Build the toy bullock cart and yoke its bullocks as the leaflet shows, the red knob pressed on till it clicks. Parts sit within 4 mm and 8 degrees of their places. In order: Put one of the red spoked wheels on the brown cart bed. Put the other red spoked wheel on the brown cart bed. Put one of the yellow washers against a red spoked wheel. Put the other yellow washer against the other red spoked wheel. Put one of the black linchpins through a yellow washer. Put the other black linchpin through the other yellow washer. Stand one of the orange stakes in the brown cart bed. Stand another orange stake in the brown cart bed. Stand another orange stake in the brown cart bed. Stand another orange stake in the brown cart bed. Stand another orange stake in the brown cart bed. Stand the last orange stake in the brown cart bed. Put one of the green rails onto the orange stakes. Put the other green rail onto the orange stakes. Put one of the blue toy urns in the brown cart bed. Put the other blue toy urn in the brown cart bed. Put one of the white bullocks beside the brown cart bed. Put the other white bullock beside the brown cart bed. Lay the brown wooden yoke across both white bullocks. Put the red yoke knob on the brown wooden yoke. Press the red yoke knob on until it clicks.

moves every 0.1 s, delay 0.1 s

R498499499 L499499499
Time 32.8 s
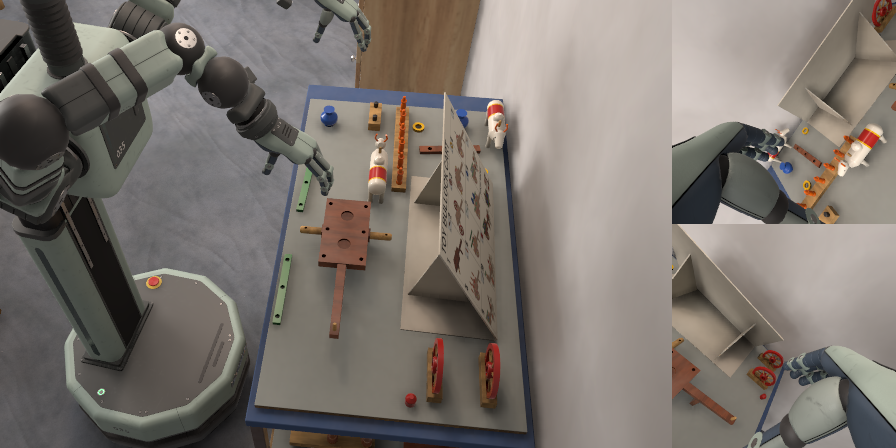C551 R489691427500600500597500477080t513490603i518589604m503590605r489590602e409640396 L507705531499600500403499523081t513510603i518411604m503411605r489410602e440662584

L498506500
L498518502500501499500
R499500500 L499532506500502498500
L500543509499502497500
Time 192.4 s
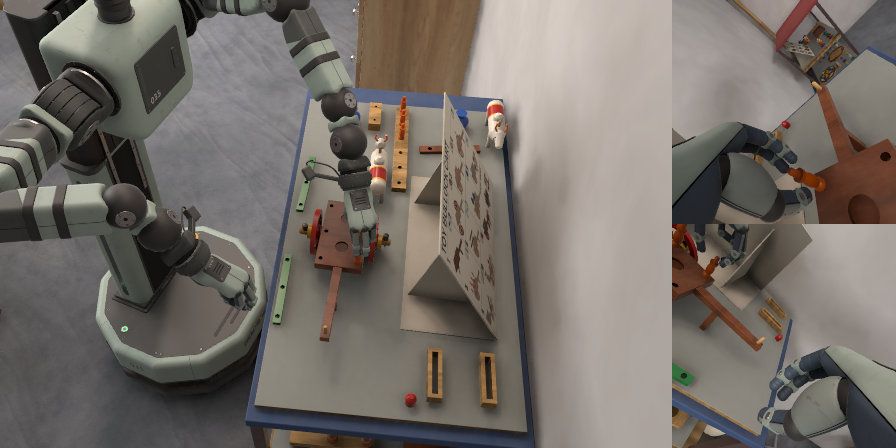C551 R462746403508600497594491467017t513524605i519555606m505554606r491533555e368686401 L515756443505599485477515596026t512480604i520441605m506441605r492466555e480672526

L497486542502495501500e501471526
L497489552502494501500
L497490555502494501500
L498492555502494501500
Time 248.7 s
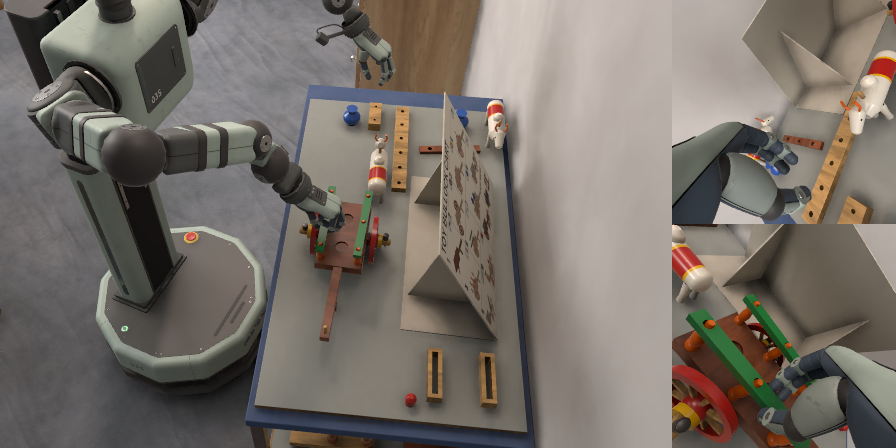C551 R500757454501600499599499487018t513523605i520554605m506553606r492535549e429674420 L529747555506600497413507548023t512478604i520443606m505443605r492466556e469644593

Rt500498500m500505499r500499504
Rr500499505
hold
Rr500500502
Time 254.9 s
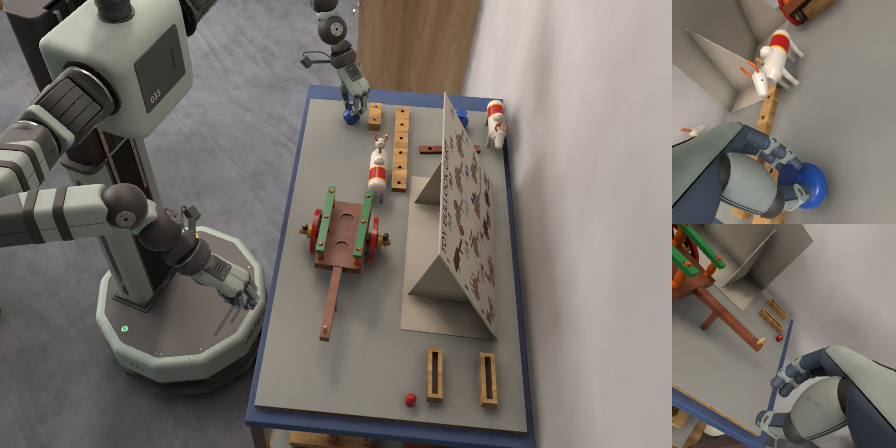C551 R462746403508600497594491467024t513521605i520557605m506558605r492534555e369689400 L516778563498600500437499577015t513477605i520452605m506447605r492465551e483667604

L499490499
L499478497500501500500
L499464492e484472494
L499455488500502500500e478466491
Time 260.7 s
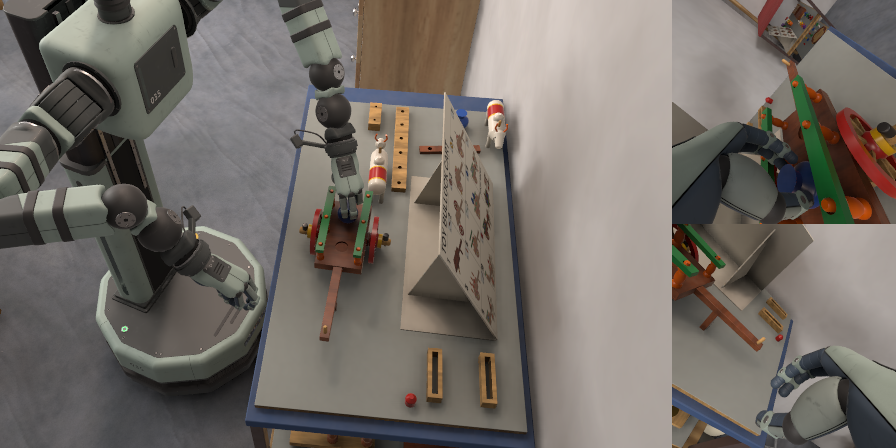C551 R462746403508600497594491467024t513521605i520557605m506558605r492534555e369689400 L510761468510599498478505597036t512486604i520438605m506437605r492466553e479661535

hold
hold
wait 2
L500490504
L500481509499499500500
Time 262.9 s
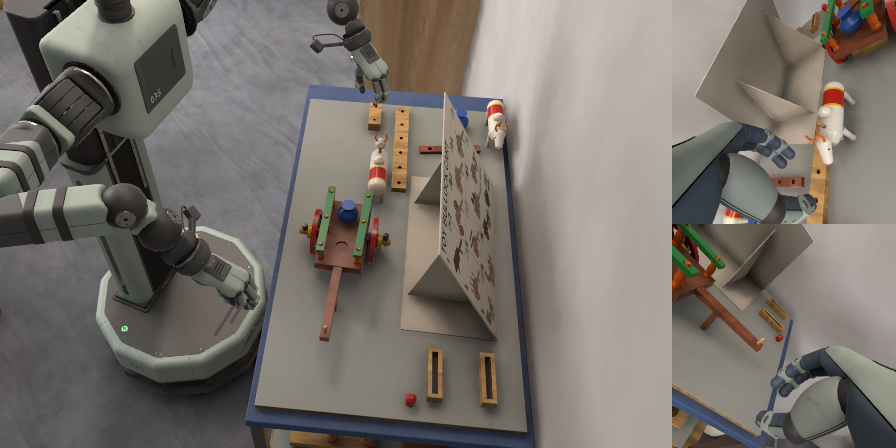C551 R462746403508600497594491467024t513521605i520557605m506558605r492534555e369689400 L526749547505600501432502573039t512487604i520436605m506435605r492466555e472645590

L510499557500489501500
L510499556500489501500
L509500556500489501500e497502509
L509500556500489501500e504500495
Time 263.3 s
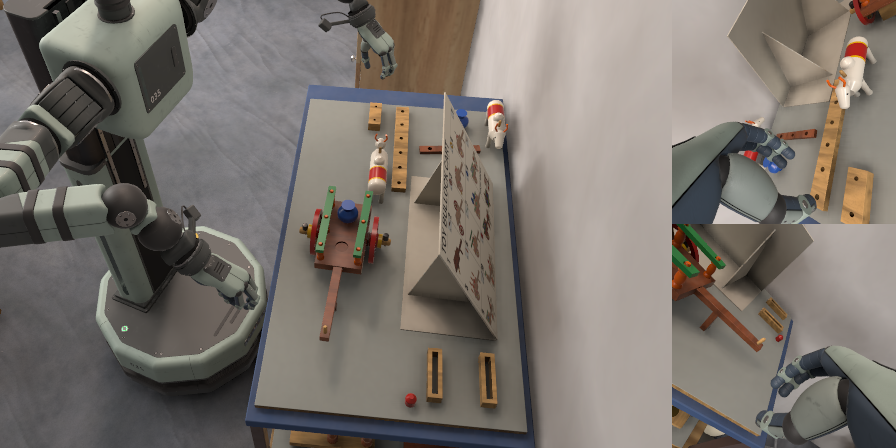C551 R462746403508600497594491467024t513521605i520557605m506558605r492534555e369689400 L531749570503600501421502562039t512487604i520436605m506435605r492466555e468647599

L509500555501490501500e508502491
L509500555501490501500e506507502
L509501555500489501500e507510509
L509502556499489501500e508513511
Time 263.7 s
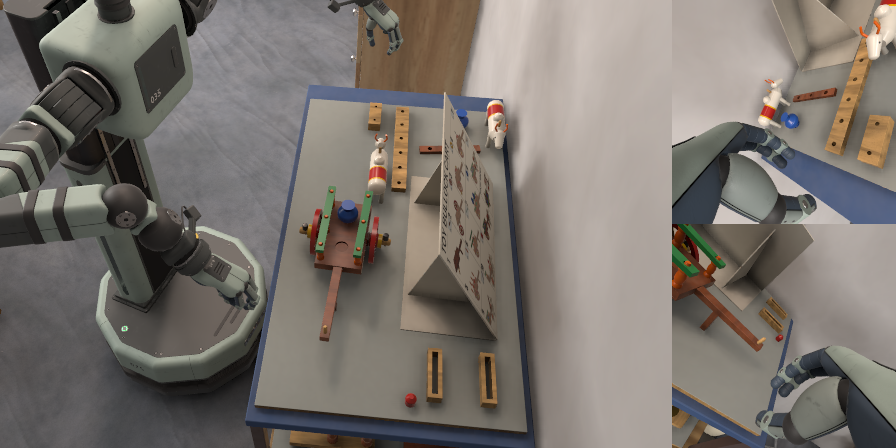C551 R462746403508600497594492467024t513521605i520557605m506558605r492534555e369689400 L536749593501600502413500549039t512487604i520436605m506435605r492466555e470649599

L509504556499490501500
L509505555500490500500
L509505555500489500500
L509506555500489501500
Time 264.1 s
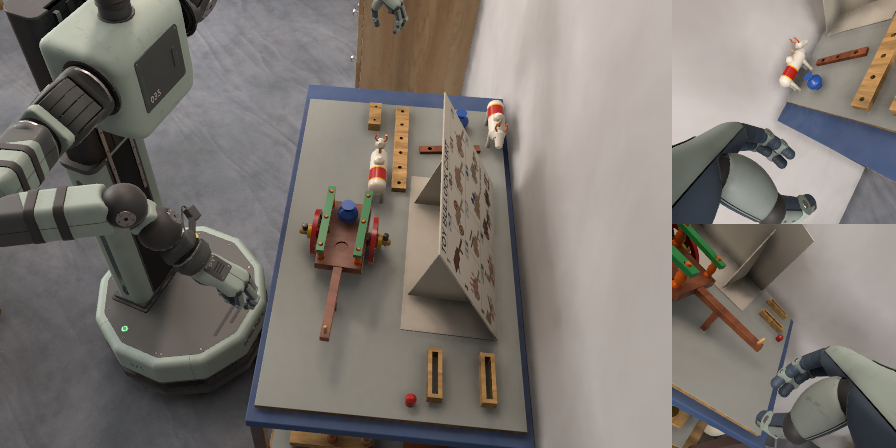C551 R462746403508600497594492467024t513521605i520557605m506558605r492534555e369689400 L540751616500600502406499535039t512487604i520436605m506435605r492466555e472656607

L508506552500490501500
L507505549500491500500
L506503539500492500500
L504502528500494500500
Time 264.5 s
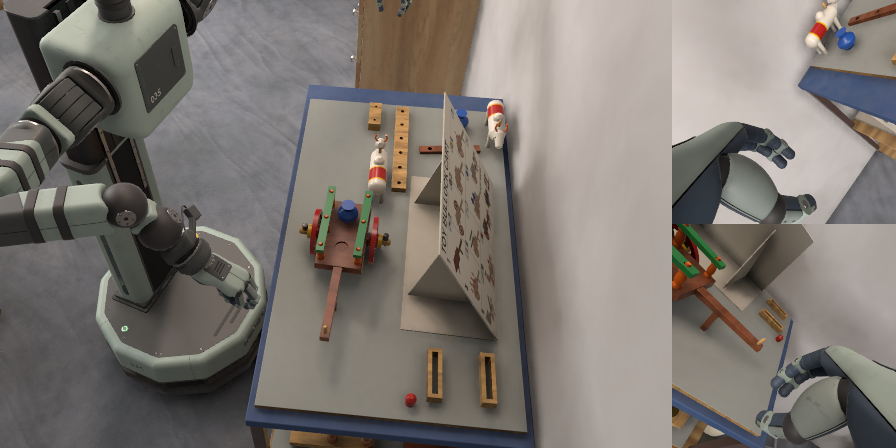C551 R462746403508600497594491467024t513521605i520557605m506558605r492534555e369689400 L544753637499600501402498522039t512487604i520436605m506435605r492466555e473666615

L502500514
hold
hold
hold
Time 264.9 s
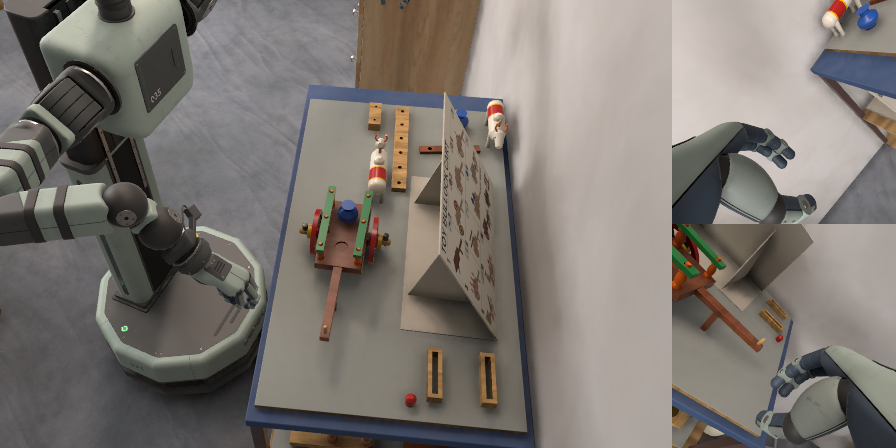C551 R462746403508600497594491467024t513521605i520557605m506558605r492534555e369689400 L546754642498600501402498518039t512487604i520436605m506435605r492466555e473668617

hold
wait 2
L498499498
hold
hold
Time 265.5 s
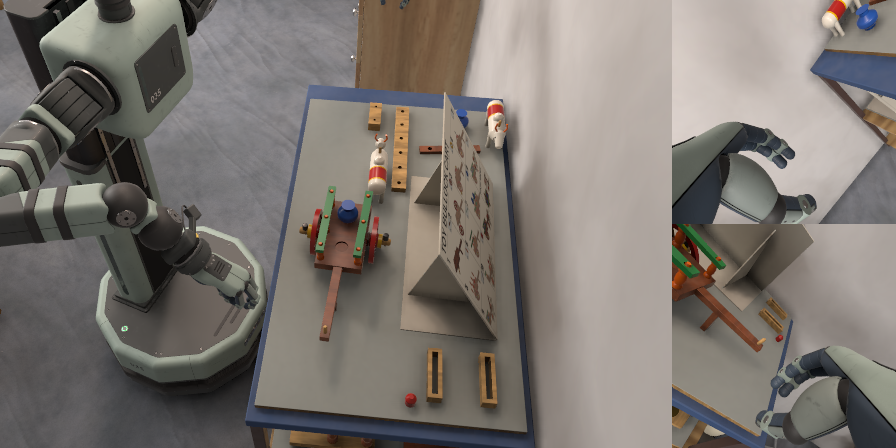C551 R462746403508600497594491467024t513521605i520557605m506558605r492534555e369689400 L545754642498600501402498518039t512487604i520436605m506435605r492466555e473668617

hold
B502498496
B510493483
B519486465
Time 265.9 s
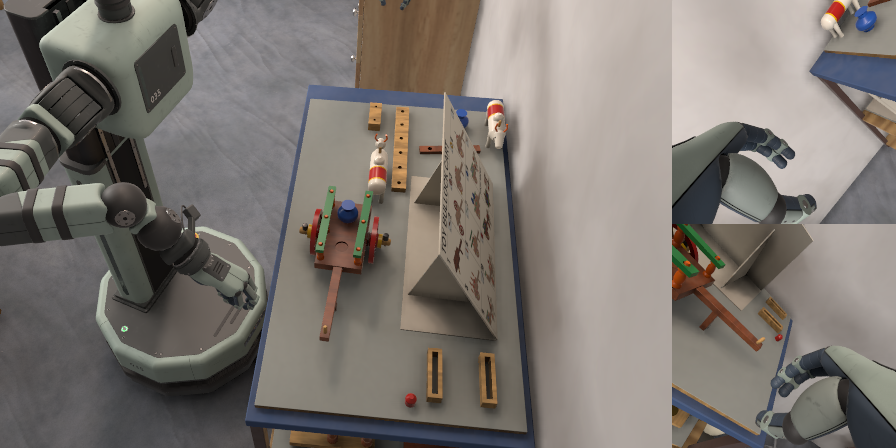C551 R460745402508600496593491465024t513521605i520557605m506558605r492534555e367689399 L548754639499600500402499520039t512487604i520436605m506435605r492466555e475668614

B528479449
B534474438
L500498496 B537471434
B535472436
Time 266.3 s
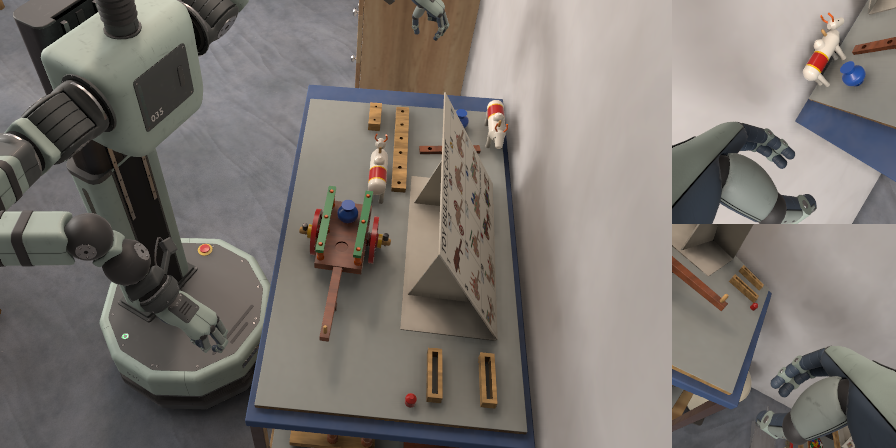C551 R446747375507600496586492450024t513521605i520557605m506558605r492534555e354690390 L572754594499600501407498536039t512487604i520436605m506435605r492466555e496667583

B530476445
B522483458
B513491476
hold
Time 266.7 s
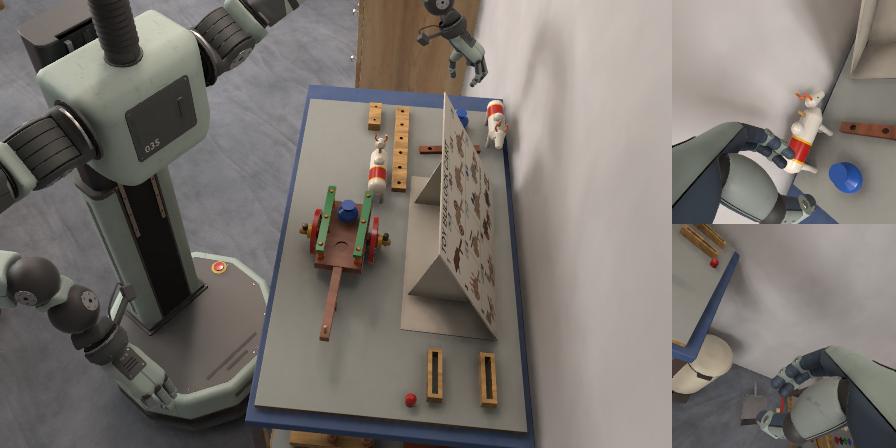C551 R432747358507600495579492440024t513521605i520557605m506558605r492534555e342690384 L584753559499600502412498547039t512487604i520436605m506435605r492466555e507667559

hold
hold
hold
hold
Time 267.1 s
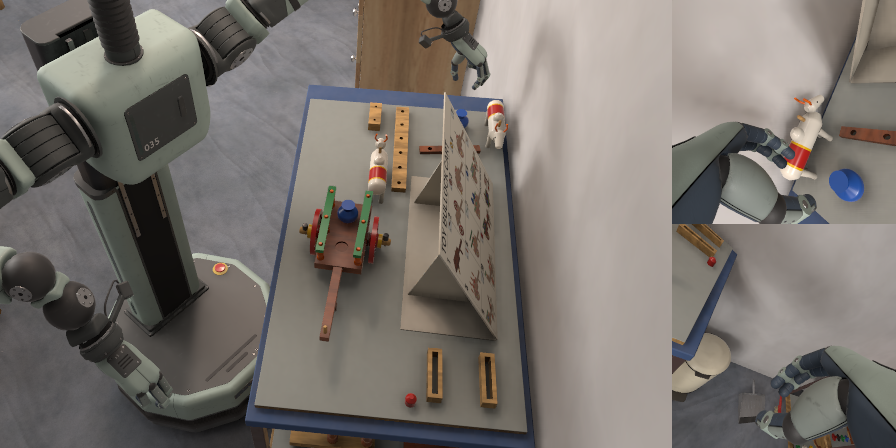C551 R432746359507600494579491440024t513521605i520557605m506558605r492534555e342689384 L584754561499600501412498547039t512487604i520436605m506435605r492466555e508668559

hold
hold
hold
hold
